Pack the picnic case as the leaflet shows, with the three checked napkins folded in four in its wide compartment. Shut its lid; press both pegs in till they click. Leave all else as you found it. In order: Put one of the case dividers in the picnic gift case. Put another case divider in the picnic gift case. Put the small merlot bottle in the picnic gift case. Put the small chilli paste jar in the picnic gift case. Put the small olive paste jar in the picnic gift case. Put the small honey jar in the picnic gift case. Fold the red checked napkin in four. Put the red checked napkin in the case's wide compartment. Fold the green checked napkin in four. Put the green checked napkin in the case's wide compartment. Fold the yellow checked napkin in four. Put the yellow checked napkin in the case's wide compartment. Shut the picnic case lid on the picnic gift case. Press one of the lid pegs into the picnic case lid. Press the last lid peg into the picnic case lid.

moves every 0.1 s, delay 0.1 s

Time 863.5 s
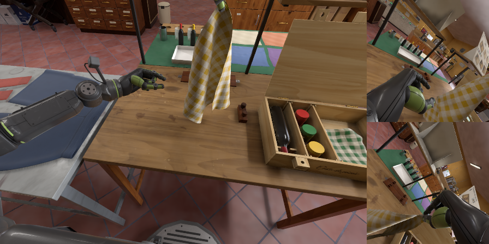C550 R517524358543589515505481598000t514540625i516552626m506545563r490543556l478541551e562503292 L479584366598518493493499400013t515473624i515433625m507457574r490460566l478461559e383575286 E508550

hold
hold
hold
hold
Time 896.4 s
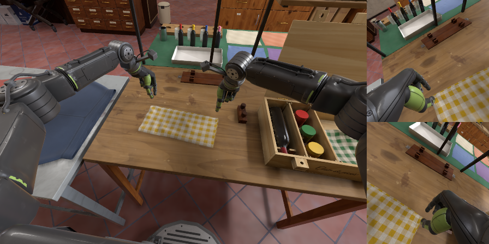C551 R533614371484596476521527594009t515530625i515564625m507543574r490540566l478539559e587553301 L464616389518593467476472407008t515470624i516437625m506457574r490460566l479461560e412561315 E508550

R499486490507492500500 L490485492503499492500
R499487488507492500500 L488485490503500492500
R499487486506493500500 L486485489503500493500
R499486484506493500500e514492491 L485485488503500493500e477499484
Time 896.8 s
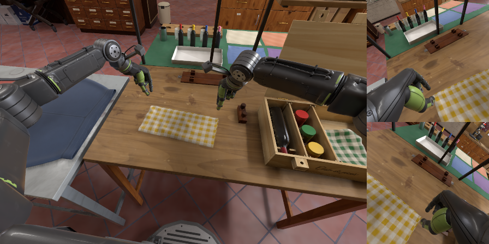C550 R532608368487598484510517598009t515530625i515564625m507543574r490540566l478539559e593550298 L461610386528592472474479406008t515470624i516437625m506457574r490460566l479461560e403561310 E508550

R499487481507492500500e515492490 L483485486503499492500e475496482
R498487478507492499500 L480484483503499492500e474497479
R498487477506492499500 L479483482503500493500e476501477
R498488477506492500500 L480485482503500493500e478501477
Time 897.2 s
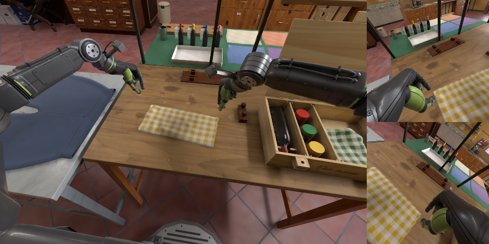C550 R532602360489599493499507600009t515530625i515564625m507543574r490540566l478539559e600546294 L453602381539589477473487404008t515470624i516437625m506457574r490460566l479461560e391559301 E508550

R499491481504494500500 L484489485502500494500
R500494487502497500500 L490492490501500497500
R501497494501499500500 L496495495501500499500
hold
